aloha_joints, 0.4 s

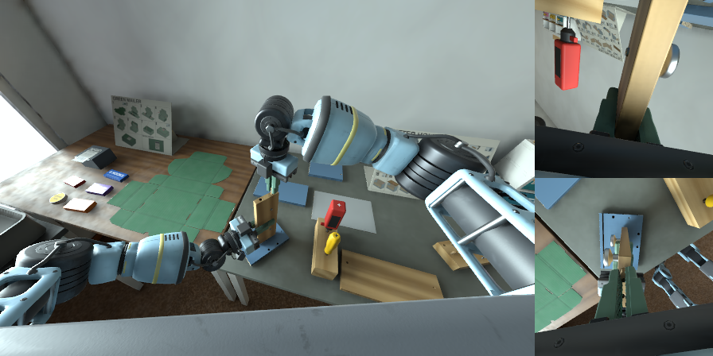R joints 97 17 -79 92 -96 99 -64, 463 -36 1049, 0 0 -100, -67 -74 0, 6. L joints 68 30 -106 92 -95 -35 -27, 458 -28 894, 52 -85 2, 85 52 0, 16. Torso joints 495. Base. Head -3 45. Camera 124 -4 1423, 71 -4 -70, -5 -100 0
[1.180, 0.530, -1.854, 1.606, -1.651, -0.607, -0.478, 0.14, 1.690, 0.293, -1.374, 1.598, -1.673, 1.734, -1.123, 0.06, 0.495, 0.000, 0.000, 0.000, -0.052, 0.778]

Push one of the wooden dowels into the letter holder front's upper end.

[1.181, 0.530, -1.853, 1.607, -1.648, -0.603, -0.479, 0.00, 1.684, 0.293, -1.384, 1.597, -1.682, 1.731, -1.124, 0.00, 0.495, 0.000, 0.000, 0.000, -0.052, 0.778]
